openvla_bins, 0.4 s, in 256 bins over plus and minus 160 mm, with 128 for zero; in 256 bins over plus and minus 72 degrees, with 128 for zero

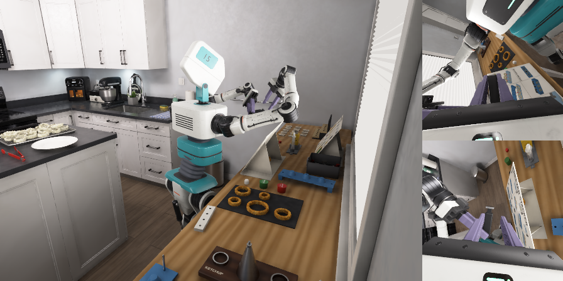R 353 -222 1597, -28 60 75, 50 76 -42, 46. L 254 -175 1609, -4 74 -67, -40 60 69, 25. Base. Camera 1566, 0 -95 -32

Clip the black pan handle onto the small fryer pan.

119 131 136 128 128 129 92 129 128 125 128 131 127 1 128 128 128
